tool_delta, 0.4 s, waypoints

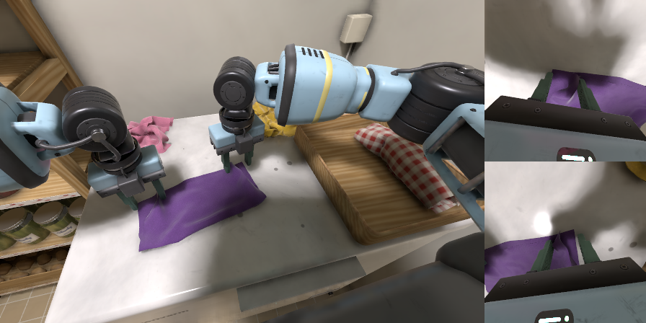R -12 371 328, -1 100 -1, 90 1 44, 48. L -205 372 227, 0 100 0, 89 0 45, 48. Base. Camera 392, 0 74 67, 100 0 0

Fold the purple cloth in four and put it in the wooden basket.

R500503474500501500500 L501498475500501501500 B500500500
